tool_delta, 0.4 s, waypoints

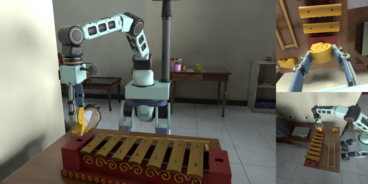R -232 260 754, -1 100 2, -10 2 -99, 62. Base. Camera 1202, 0 23 97, 100 1 0

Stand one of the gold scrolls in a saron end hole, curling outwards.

R490499501501505580486 B500500500
